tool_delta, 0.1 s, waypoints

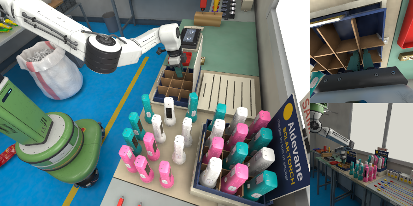R 69 599 668, 20 98 -6, 31 0 95, 16. Base. Camera 630, -8 78 62, 99 11 0

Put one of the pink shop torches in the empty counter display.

R500500486500500500500 B500500500
